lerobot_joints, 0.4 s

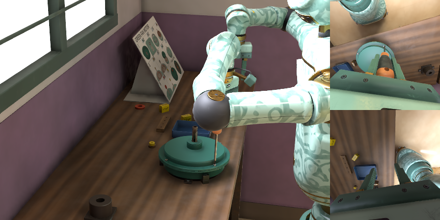R joints 117 75 -91 132 -119 120 -83, 381 -310 191, 0 0 -100, -99 -17 0, 52. L joints 102 35 -73 128 147 -131 -67, 384 121 200, 2 2 -100, 48 88 2, 31. Torso joints 233. Base. Camera 243 1558 801, 19 -91 -37, -98 -21 1
{"right_j1.pos": 117.4, "right_j2.pos": 75.1, "right_j3.pos": -91.1, "right_j4.pos": 132.0, "right_j5.pos": -119.2, "right_j6.pos": 119.8, "right_j7.pos": -82.9, "right_grip.pos": 48, "left_j1.pos": 102.1, "left_j2.pos": 35.1, "left_j3.pos": -73.1, "left_j4.pos": 127.7, "left_j5.pos": 146.9, "left_j6.pos": -131.4, "left_j7.pos": -67.2, "left_grip.pos": 29, "t1.pos": 233.5, "forward.pos": 0.0, "left.pos": 0.0, "turn_left.pos": 0.0}

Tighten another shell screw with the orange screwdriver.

{"right_j1.pos": 117.3, "right_j2.pos": 75.0, "right_j3.pos": -91.1, "right_j4.pos": 132.0, "right_j5.pos": -119.2, "right_j6.pos": 119.8, "right_j7.pos": -82.9, "right_grip.pos": 48, "left_j1.pos": 99.0, "left_j2.pos": 34.7, "left_j3.pos": -70.6, "left_j4.pos": 127.3, "left_j5.pos": 147.5, "left_j6.pos": -134.6, "left_j7.pos": -98.0, "left_grip.pos": 21, "t1.pos": 233.3, "forward.pos": -0.2, "left.pos": 0.0, "turn_left.pos": 0.0}
